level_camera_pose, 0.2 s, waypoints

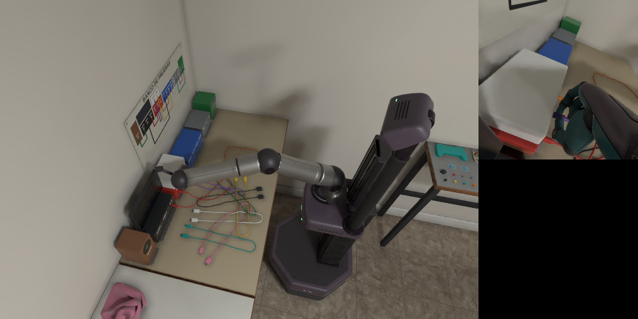R -279 1124 783, -30 95 9, 27 0 96, 0, tips 15 38 106, 18 56 109, 7 45 63, -10 43 56, -22 41 51. Base. Camera 1220, 0 78 63, 100 0 0
R430781446470595509527500596000t500500500i500500500m500500500r500500500l500500500 B500500500

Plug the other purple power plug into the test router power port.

R430781446469595507523500597000t506522484i506476481
